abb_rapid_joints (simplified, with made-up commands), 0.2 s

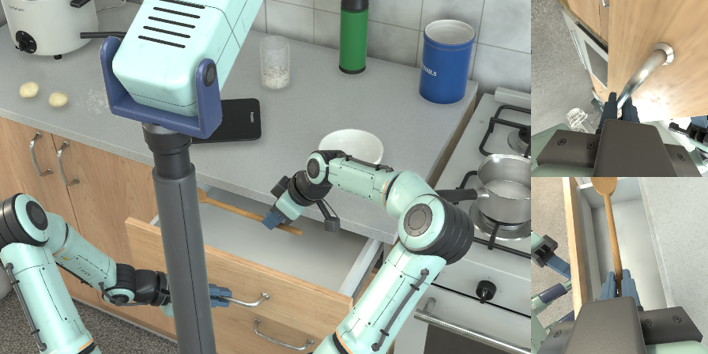R joints 68 21 85 111 -24 40 -40, 373 -132 920, 30 48 -83, 85 -53 0, 12. L joints 12 27 13 133 84 37 -50, 271 -18 805, 15 -88 -46, 52 -32 79, 12. Torso joints 237. Camera -738 -90 1987, 76 -2 -65, -6 -100 -4
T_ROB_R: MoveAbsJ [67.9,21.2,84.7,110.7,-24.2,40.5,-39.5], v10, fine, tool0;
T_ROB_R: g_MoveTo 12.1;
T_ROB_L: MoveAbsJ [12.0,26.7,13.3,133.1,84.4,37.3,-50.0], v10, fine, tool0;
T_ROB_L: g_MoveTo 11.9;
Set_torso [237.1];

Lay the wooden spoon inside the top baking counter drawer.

T_ROB_R: MoveAbsJ [59.5,25.8,71.4,115.8,-31.5,30.5,-37.6], v300, fine, tool0;
T_ROB_R: g_MoveTo 0.5;
T_ROB_L: MoveAbsJ [12.1,26.8,13.1,133.2,84.1,37.2,-49.9], v10, fine, tool0;
T_ROB_L: g_MoveTo 0.5;
